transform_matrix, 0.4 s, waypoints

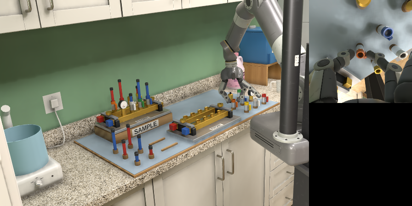R 597 -4 951, -2 -5 -100, -34 -94 5, 28, tips 0 -27 176, 30 123 159, 0 25 178, -30 124 157. Camera -887 789 1502, 92 -23 -31, -27 -96 -9
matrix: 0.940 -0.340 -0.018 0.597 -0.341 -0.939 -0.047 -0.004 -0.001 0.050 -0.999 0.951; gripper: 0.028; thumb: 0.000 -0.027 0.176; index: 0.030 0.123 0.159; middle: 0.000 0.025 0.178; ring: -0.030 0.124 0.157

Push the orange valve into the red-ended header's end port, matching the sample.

gripper: 0.001; thumb: 0.000 -0.004 0.168; index: 0.030 0.119 0.162; middle: 0.000 -0.007 0.165; ring: -0.030 0.118 0.162
